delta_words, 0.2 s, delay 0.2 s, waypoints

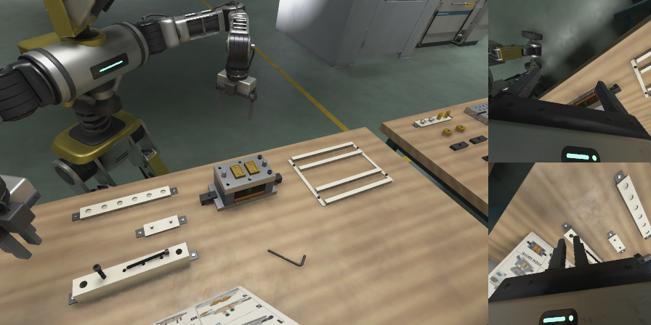R -340 437 210, 0 100 0, 10 0 99, 15. L 6 469 718, 0 100 0, 88 0 -48, 106. Base. Camera 627, 5 70 71, 100 -8 0

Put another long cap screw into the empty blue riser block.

R right 64 down 27 away 18 ccw 12 open 6 L right 21 down 1 away 43 tipaway 0 B500500500
